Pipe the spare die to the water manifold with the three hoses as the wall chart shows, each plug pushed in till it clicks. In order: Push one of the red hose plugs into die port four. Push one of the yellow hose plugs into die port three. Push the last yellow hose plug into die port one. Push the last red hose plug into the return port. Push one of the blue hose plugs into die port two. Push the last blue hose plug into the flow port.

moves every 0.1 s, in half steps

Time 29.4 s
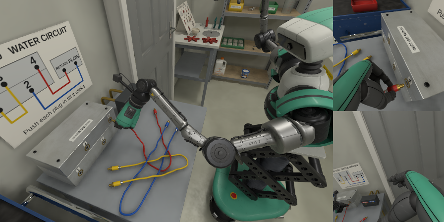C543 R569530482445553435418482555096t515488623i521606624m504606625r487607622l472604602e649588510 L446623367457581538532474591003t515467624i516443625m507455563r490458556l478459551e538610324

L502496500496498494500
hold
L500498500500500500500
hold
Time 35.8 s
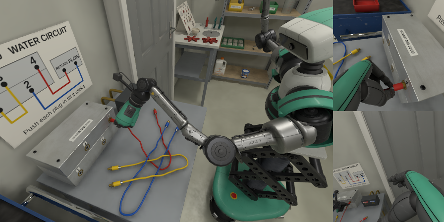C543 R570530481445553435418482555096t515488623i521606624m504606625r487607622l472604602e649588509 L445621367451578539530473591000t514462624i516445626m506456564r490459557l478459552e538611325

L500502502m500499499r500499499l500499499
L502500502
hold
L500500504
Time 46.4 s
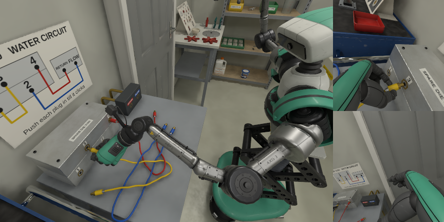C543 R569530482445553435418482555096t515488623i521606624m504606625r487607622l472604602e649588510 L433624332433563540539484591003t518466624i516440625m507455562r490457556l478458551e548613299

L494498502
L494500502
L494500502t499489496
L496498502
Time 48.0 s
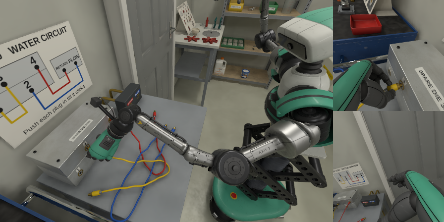C543 R569530481445553435418482555096t515488623i521606624m504606625r487607622l472604602e649588510 L431622333447577536536483592001t515464623i516441625m507455562r490457556l478458551e542608309

L496500504
hold
hold
L498500500t504480492i504521491
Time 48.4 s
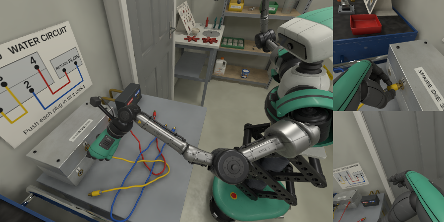C543 R569530481445553435418482555096t515488623i521606624m504606625r487607622l472604602e649588510 L431622333447577535536483592001t516464623i516441625m507455562r490457556l478458551e541607310

L500500498t501493498i501507498
L506500498500500500500t500501500i499500500e503496488
L510500497500498498500t499501500i499499500
L518502495498494496500t499502500i499498500
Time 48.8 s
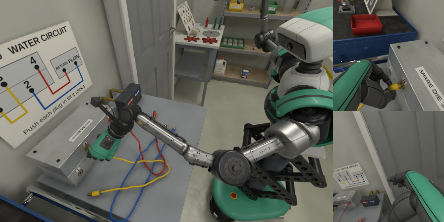C543 R569530482445553435418482555096t515488623i521606624m504606625r487607622l472604602e649588510 L431622333447577535536483592004t516466624i516439625m507455562r490457556l478458551e542607308

L522502493498494494500
L514500495498496496500t499502500
L504500498t500503500i500499500m500500502r500501502l500501501
Lt500503500m500501507r500504504l501502505
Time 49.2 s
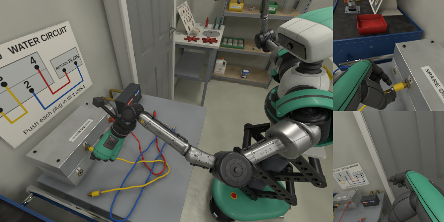C543 R569530482445553435418482555096t515488623i521606624m504606625r487607622l472604602e649588510 L434622331448579532532483593007t516468624i515438625m507455563r490457556l478458551e542607307

Li500499500m500501505r500501505l500501503
Li500499500m500501508r500501503l501502505
L502498500r500499504l500500503
Lm499500505
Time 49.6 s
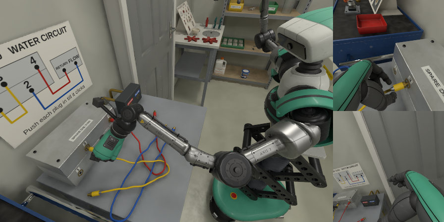C543 R569530482445553435418482555096t515488623i521606624m504606625r487607622l472604602e649588510 L434623331448579532532483593009t516470624i515436625m507457571r490459561l478460556e542607307

Lr500499503l500500502
Lm500500502r500500502
hold
Lt499497500i500504500m500500501r500501502l501501502
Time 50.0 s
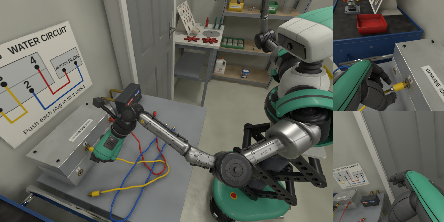C543 R569530482445553435418482555096t515488623i521606624m504606625r487607622l472604602e649588510 L434623331448579532532483593008t515470624i515436625m507457574r490459565l478461559e542607307

L504500502l501501501
L504502504i500505500
Lt500497500i500505500
Li500505500
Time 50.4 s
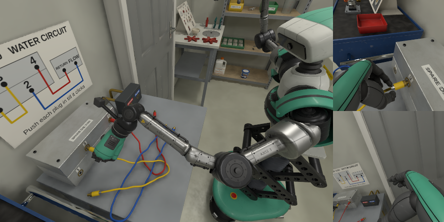C543 R569530482445553435418482555096t515488623i521606624m504606625r487607622l472604602e649588510 L435623332448579532532483593002t515466624i516441626m506457574r490459566l479461559e543608307

Lt500497501i500505500
Lt500497501i500500499
L500498502t500496500i500499499
L498496502t500494500i500499500
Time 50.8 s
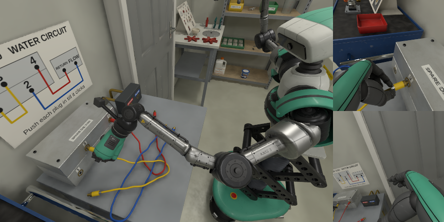C543 R569530481445553435418482555096t515488623i521606624m504606625r487607622l472604602e649588510 L435623332448579532532483593000t515463625i516442625m506457574r490459566l479461559e543608307

L496494500t500494500
L494494500t500498500i500499500
L490496504t501491497i501509497m500500499r500500499
L488498507i501510497m500500498r500500498l500499498
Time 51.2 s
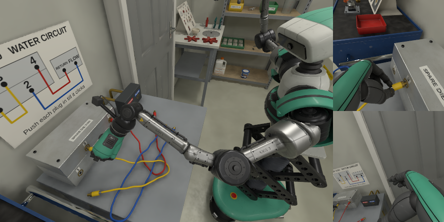C543 R569530481445553435418482555096t515488623i521606624m504606625r487607622l472604602e649588510 L434622332448579532532483593000t513460624i516442625m506456574r490459565l479461559e542607308

L486498509m500500497
L485498511m500500497r500500498
L483498511l500500499
L483498513
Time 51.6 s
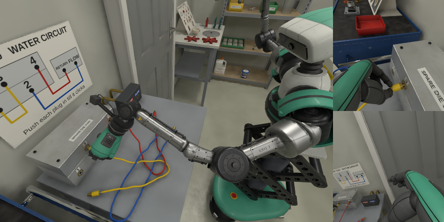C543 R570530481445553435418482555096t515488623i521606624m504606625r487607622l472604602e649588509 L432621332448579532532483593000t508459624i516442626m506456571r490459563l479460557e541606311

L485502511r500500499
L492504506
L500506500
L504508498
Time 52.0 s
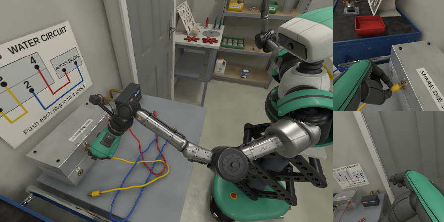C543 R569530481445553435418482555096t515488623i521606624m504606625r487607622l472604602e649588510 L432621332448579532532483593000t508459624i516444625m506456571r490459563l479461557e541606311

L506508498
L506506500
hold
hold
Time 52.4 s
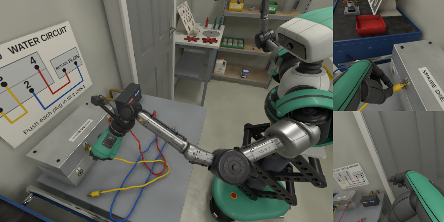C543 R569530482445553435418482555096t515488623i521606624m504606625r487607622l472604602e649588510 L433621332448579532532483593000t512457623i516446625m506456571r490459563l479461557e541607309

hold
hold
L502500500
L502500498t504497499i501503499
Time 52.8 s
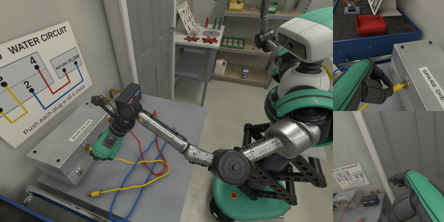C543 R569530482445553435418482555096t515488623i521606624m504606625r487607622l472604602e649588510 L433621332448579532532483593000t513457623i516446625m506456571r490459563l479461557e542607309

L504504498t503505500i500497500m500500502r500500502l500500501
L508508500t502512501i499491501l500500502
L508510502t501513501i498490501m500500502
L506510502i498491501m500500502r500500502
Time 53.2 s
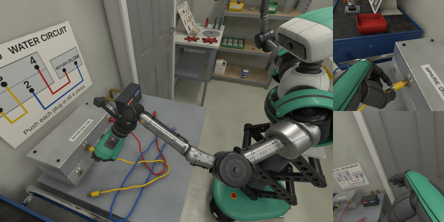C543 R569530482445553435418482555096t515488623i521606624m504606625r487607622l472604602e649588510 L435623332448579532532483593006t515468624i515438625m506456573r490459564l478461559e542608307

L504506500t500504500i499496500l501500501
hold
hold
hold
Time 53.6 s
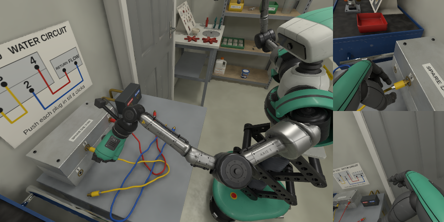C543 R569530482445553435418482555096t515488623i521606624m504606625r487607622l472604602e649588510 L435624332448579532532483593009t515470624i515436625m506456574r490459566l479461559e543608307

hold
L498500502t500497500i500503500
Lt500495500i500505500
L498500500
Lt500496500i500505500
